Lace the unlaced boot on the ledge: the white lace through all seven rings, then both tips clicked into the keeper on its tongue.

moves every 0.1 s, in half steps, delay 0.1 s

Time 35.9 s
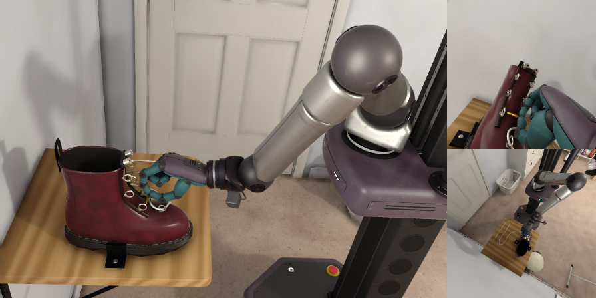C537 R477659418431572492428433516000t517538606i519552608m507545565r490542558l479541552e561563396

R500494494526530468500
R498498494524528470500
R498500494517520477500
R500500496509510487500
hold
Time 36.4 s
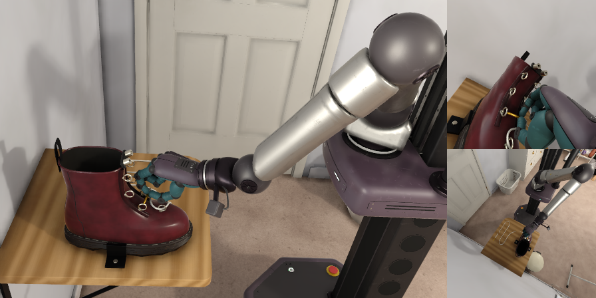C537 R477659418446583515419444520000t517538606i519552608m507545565r490542558l479541552e573557394

hold
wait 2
R502498498
R502498494
R499500488
R499502486498498500500
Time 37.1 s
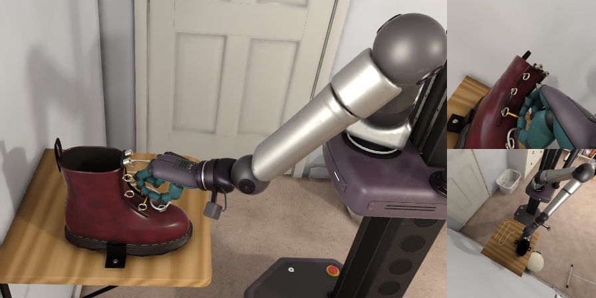C537 R477658417448584517419445520000t517538606i519552608m507545565r490542558l479541552e574557394

R499502484496496500500
R499502482494496502500
R499502482492494503500
R499502482492494503500
hold
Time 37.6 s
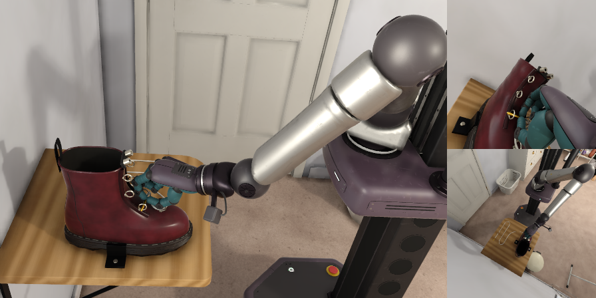C537 R477659414447584514419445520000t517538606i519552608m507545565r490542558l479541552e574557393

hold
hold
R502498500
hold
hold
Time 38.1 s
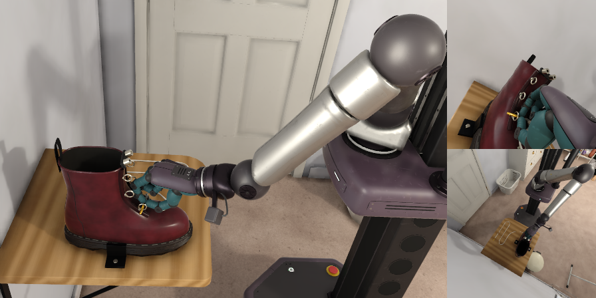C537 R477660412446584511419445519000t517538606i519552608m507545565r490542558l479541552e573557394

Rt501504498m500500499r500500499l500500499
Rt501502499i500499499m499500502r500500501l500500501
Rt501498500i500505500m499498504r500499505l500500503
Rt501496500i499509500m499499508r500499504l500499504
Rt501495500i499509500r500498507l501498506
